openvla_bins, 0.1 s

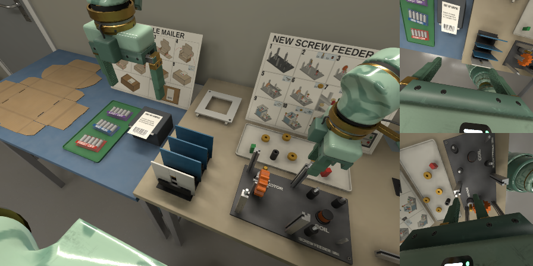R 253 67 428, 0 65 76, -38 70 -60, 32. L -138 -101 413, 0 65 76, 92 30 -25, 110. Base. Camera 1384, 0 -65 -76

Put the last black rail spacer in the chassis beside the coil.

125 118 148 128 128 128 80 128 128 128 128 128 128 255 128 128 128
